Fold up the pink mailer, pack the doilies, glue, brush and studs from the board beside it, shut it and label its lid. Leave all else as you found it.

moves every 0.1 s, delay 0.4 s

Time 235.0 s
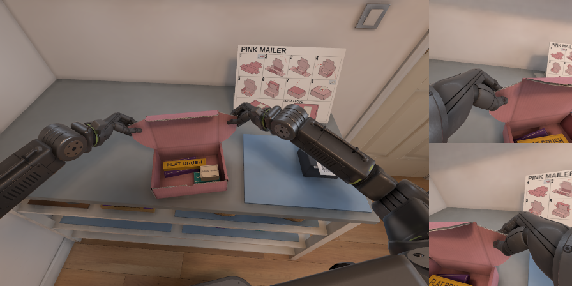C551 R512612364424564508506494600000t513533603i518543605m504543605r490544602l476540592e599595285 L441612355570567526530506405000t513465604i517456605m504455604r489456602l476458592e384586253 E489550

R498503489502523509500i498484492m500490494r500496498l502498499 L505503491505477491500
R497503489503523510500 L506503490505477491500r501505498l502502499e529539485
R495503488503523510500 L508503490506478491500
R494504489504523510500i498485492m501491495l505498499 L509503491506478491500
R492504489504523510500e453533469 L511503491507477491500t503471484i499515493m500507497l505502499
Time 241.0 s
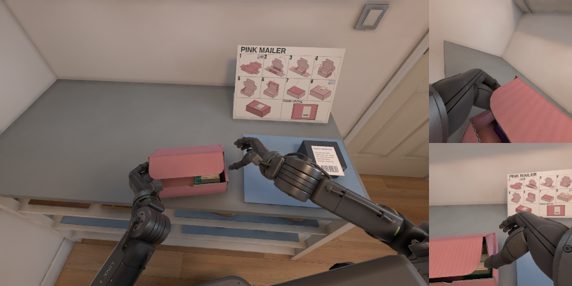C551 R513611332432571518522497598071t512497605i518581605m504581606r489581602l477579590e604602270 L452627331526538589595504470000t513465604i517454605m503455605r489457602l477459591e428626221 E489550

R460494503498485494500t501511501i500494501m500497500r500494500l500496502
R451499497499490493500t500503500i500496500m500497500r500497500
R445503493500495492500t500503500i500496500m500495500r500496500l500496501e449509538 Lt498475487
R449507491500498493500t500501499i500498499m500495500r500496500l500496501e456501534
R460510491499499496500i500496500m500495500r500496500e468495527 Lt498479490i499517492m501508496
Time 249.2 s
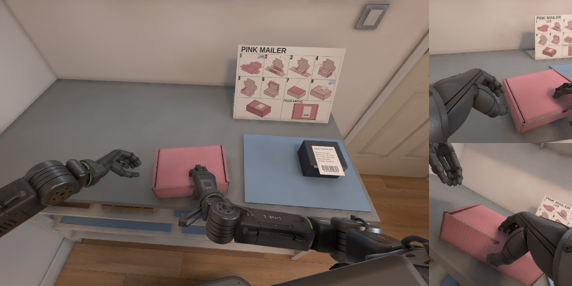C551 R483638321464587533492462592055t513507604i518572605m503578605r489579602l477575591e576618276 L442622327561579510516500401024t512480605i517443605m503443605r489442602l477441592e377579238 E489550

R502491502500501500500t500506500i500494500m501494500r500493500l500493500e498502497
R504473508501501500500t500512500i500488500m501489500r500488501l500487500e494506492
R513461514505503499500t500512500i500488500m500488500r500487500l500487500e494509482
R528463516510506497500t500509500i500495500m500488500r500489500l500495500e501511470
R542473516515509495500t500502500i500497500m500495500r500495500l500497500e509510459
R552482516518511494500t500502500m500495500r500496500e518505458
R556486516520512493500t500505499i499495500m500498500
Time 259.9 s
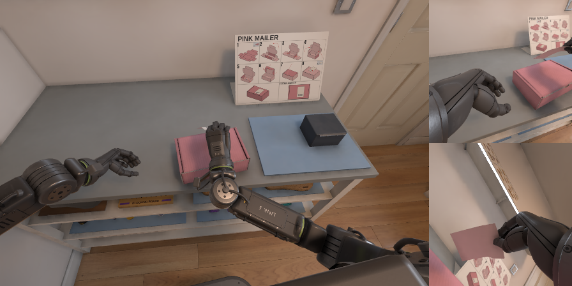C551 R501610353511537592475411538000t514537603i518545605m505543605r490536600l477541592e570621271 L442622327561579510516500401024t512480605i517443605m503443605r489442602l477441592e376580237 E489550

hold
R502509500502502495500 L510500508502507504500t500504500i500496500m500496500r500496500l500496500
R502517500503504489500 L519500516504513508500
R502522500503505488500 L526500522505518511500
R502520500502504491500 L529500525506520512500
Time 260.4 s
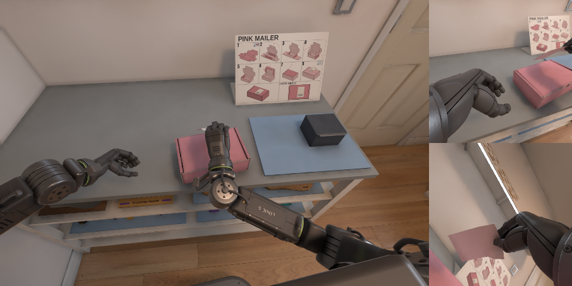C551 R501610353511536592474411538000t514537603i518545605m505543606r490536600l477541592e571621271 L442622327561579510516500401024t512480605i517443605m503443605r489442602l477441592e376579237 E489550

R502517500 L529501525506521513500l500499500
R502514499 L529500525506521513500
R502513496 L529500524506521512500
R502512493 L529500524506521512500
R503512492 L529501524506521512500
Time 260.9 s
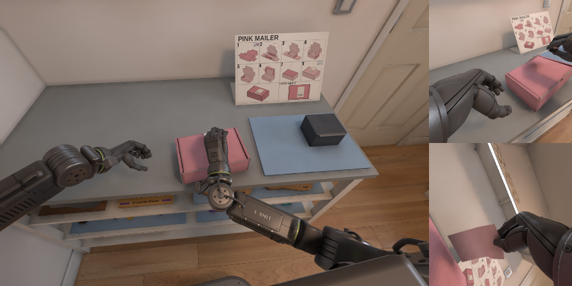C551 R501617353520531593465414537000t514537603i518545605m505543606r490536600l477541592e570622271 L451623335551586502492507401032t512483605i517439605m503439605r489438602l477437592e382583250 E489550

R503512491 L529500524506520513500
R503512491 L529501524506520513500
R502512491 L529500524506520512500
R502512492 L529501524506520512500
R502512493 L529500524506521512500
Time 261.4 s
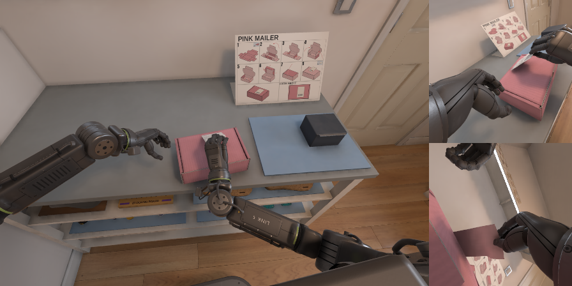C551 R502622351520531593465414537000t514537603i518545605m505543606r490536600l477541592e570623269 L462624345535594496461510408032t512483604i517439605m503439605r489438602l477436592e391583267 E489550

R502513494 L529501523506521512500
R502513494 L529501523506521512500
R502513494 L529501523507520512500
R501512495 L530501522507519512500
R501509496 L538506518505514509500e545492524
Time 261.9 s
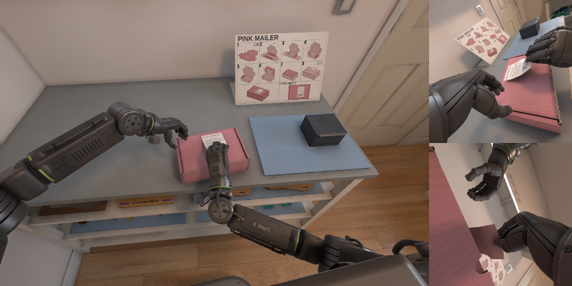C551 R503627349520531593465414537000t514537603i518545605m505543606r490536600l477541592e570623267 L472625354518598495437508423032t512483604i517439605m503439605r489438602l477436592e402582279 E489550

L545511512
L545514507
L538515504
Rt497523487m499491495r500499499 L526515501
L515514500
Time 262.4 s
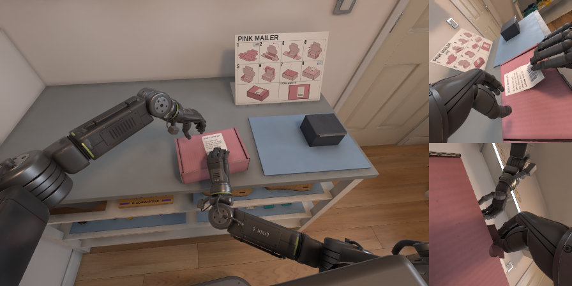C551 R503632347521531593465414537000t514537603i518545605m505543606r490537600l477541592e570623265 L487627364502600500418502443032t512483604i517439605m503439605r489438602l477436592e423578292 E489550

L508514499
Rt498518491i498485493m502494497 L505513498
R500498500t499506498i499495498m502498499 L503509498
R499497500t501500500i500501500m500501500r500501500l500501500
R499497500t500499500i500502500m500502500r500502500l500502500 Lt501499500
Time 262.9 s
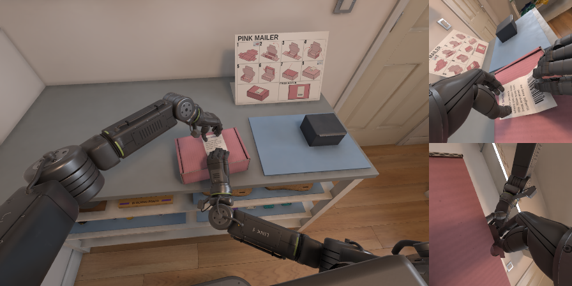C551 R503632347520531593465414537000t513537603i518545605m501543605r490536600l477541592e570623265 L498633366501600501417502444032t512483604i517439605m503439605r489438602l477436592e433580294 E489550

R498496501t500498500i500502500m500502500r500503500l500503500 Lt502498500
R498496501t500498500i500502500m500502500r500503500l500503500 Lm500499501
R498496501t500494500i500505500m500507500r500507501l500505500 Lt503498500
R498496500t500489500i500508500m500510500r500511501l499512500
R499496500t500494500i500501500m501503500r499508502l500505500 Lt503497500
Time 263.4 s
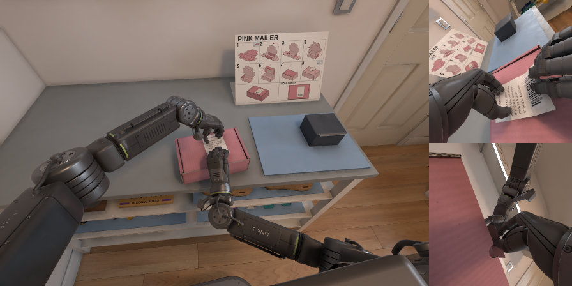C551 R503632347521531593465414537000t514535604i518547605m502545606r490538600l477542592e570623266 L498635366501600501417501444033t511484604i517439605m503439605r489438602l477436592e434581295 E489550

R499497500t499490500i499504500m501505500r499511501l500506500
Rt499490500i499503500m501504500r500509501l500507500 Lt503497500m500498500
Rt499490500 Lt504497500
L500503499t504496500
R501500500t498496500i500501500 Lm500499501
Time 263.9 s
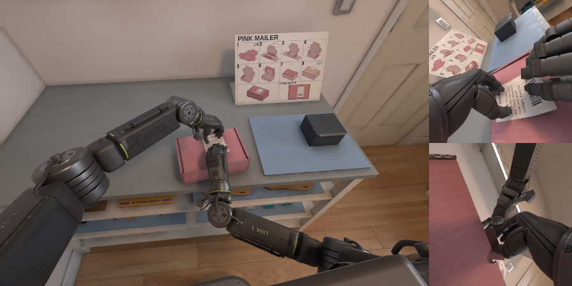C551 R502630348520531593465414537014t513525604i518552605m502552606r489550602l477552592e569623266 L499635366501600501417502444033t511484604i517439605m503439605r489438602l477436592e435581295 E489550

Rt498498500
Rt498500500
Rt497501500
Rt497502500 Lt504496500
Rt499503500
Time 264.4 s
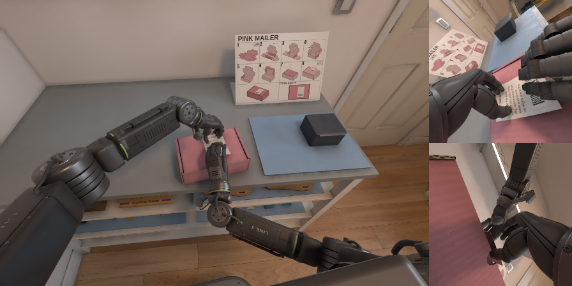C551 R502630348520531593465414537027t514517604i517556605m503557606r490557602l477559592e569624266 L499635366501600501417501444033t512484604i517439605m503438605r489438602l477436592e435581295 E489550

Rt501504500
hold
R501499497
R501499494
R502499491
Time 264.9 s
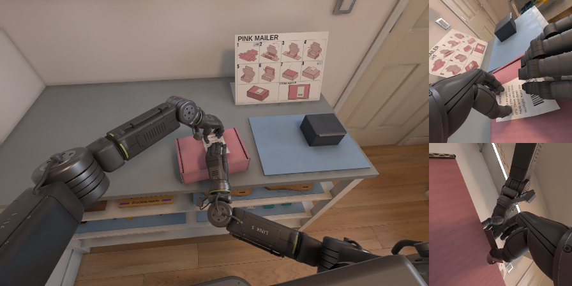C551 R502630348521531593465414537024t511519604i517556605m503557606r490557602l477559592e569623266 L498635366501600501417502444032t512483605i517439605m503438605r489438602l477436592e435581295 E489550

R503499489
R504499486t500499500i500501500m500501499r500502500l500501500
R505498481
R507497480500500502500t500496501i500504500m500504500r500504500l500504500
R510496480498499504500
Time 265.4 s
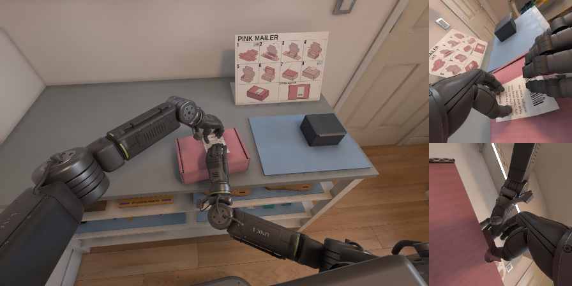C551 R502630346521531593465414537022t512522604i517556605m503557606r490557602l477559592e570624265 L498635366501600501417502444032t513483605i517439605m503438605r489438602l477436592e435581295 E489550

R514495488495498509500
R519495497492496514500 Lm499499500
R521495505489496518500
R523495509488495520500
R523495511487495520500
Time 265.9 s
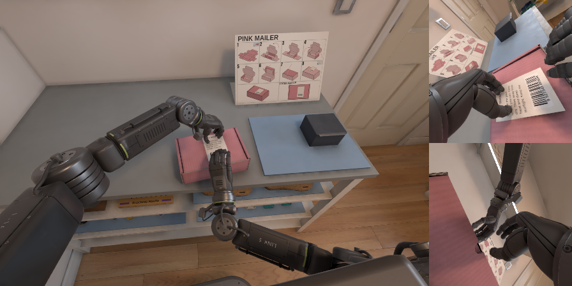C551 R505629339519533592467413538029t512518605i517560605m503560605r490561602l477562592e574624261 L498635366501600501417502444032t513483605i517439605m503438605r489438602l477436592e435581295 E489550

R523495512487494518500
R522497515486493515500 Lm501500501
R521498519486490510500
R518500521486488506500
R515502520486488502500
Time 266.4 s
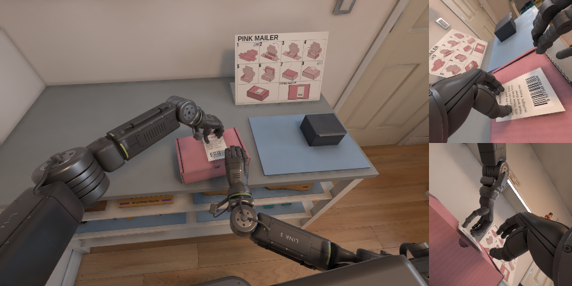C551 R513628341502551586487415550030t512518605i517560605m503561605r490561602l477563592e583620259 L498635366501600501417501444032t513483605i517439605m503438605r489438602l477436592e435581295 E489550

R512506516488490500500 Lm500499500
R508508511492493499500 Lt502497499
R505511506
R502512502498498500500
R500511500 L500503495t501497500
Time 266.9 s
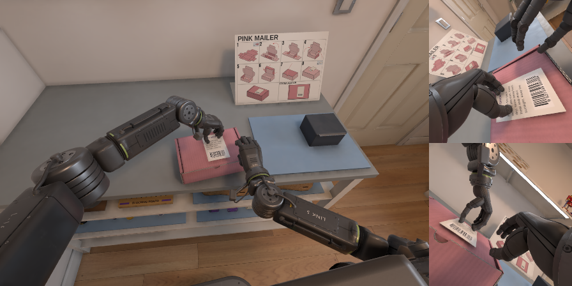C551 R520628348484566573487425565030t512518605i517560605m503561605r490561602l477563592e595611263 L498635366501600501417502444031t514483605i517439605m503439605r489438602l477436592e434581295 E489550

L500502489
R499505500t500497500 L502501482
Rt500495500 L504501474t502500501
Rt500493501 L506501469t501502501m501500501
Rt500491501 L507501466t501503501e480502493
